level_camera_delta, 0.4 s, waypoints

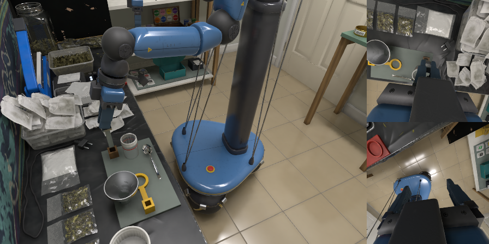R -220 432 1206, -9 100 -1, -17 0 99, 94. L -216 447 503, -31 94 -14, -41 0 91, 13. Base. Camera 595, 0 66 75, 100 -1 0

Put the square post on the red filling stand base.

R500500500 L498491513500500500487 B500500500
